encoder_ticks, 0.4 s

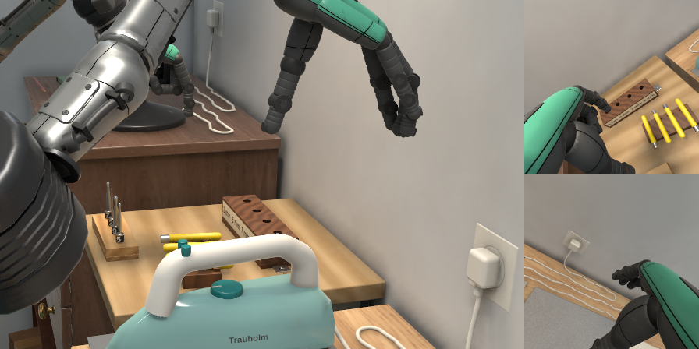R joints 107 36 -58 88 -116 100 -138, 596 -156 1141, 0 0 -100, 100 0 0, 96, tips 15 -12 123, 21 106 124, 4 106 125, -13 107 122, -28 104 102. L joints 51 70 -9 122 66 -97 38, 482 333 1036, 1 -1 -100, -99 -11 -1, 57, tips 15 2 124, 16 -95 125, 6 -44 74, -10 -40 66, -22 -39 60. Torso joints 190. Base. Camera 369 -830 1311, 22 93 -30, 97 -22 4
3263,2454,1388,3046,730,3190,483,96,15,-12,123,21,106,124,4,106,125,-13,107,122,-28,104,102,2624,2840,1943,3434,2803,946,2478,57,15,2,124,16,-95,125,6,-44,74,-10,-40,66,-22,-39,60,190,0,0,2048

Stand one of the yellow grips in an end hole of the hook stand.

3263,2454,1388,3046,730,3190,483,96,15,-12,123,21,106,124,4,106,125,-13,107,122,-28,104,102,2600,2824,1884,3479,2668,898,2700,29,15,-19,124,16,-75,125,6,-44,75,-10,-40,66,-22,-39,59,190,0,0,2048
